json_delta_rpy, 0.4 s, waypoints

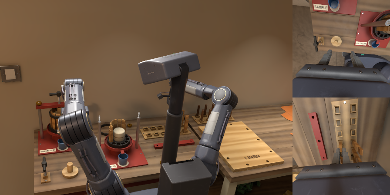R 522 -261 106, 0 0 -100, 100 -1 0, 7. L 331 284 212, 0 0 -100, -1 -100 0, 62. Base. Camera -809 387 988, 83 -30 -46, -31 -95 7

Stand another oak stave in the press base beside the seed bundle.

{"right": {"position": {"x": -2.0, "y": 2.0, "z": 19.8}, "rotation": {"roll": 0.0, "pitch": 0.1, "yaw": -0.2}, "grip": 0.00}, "left": {"position": {"x": 0.0, "y": 0.1, "z": 0.0}, "rotation": {"roll": -0.1, "pitch": 0.0, "yaw": 0.0}}, "base": {"forward": -0.2, "left": 0.0, "turn_left": 0.0}}
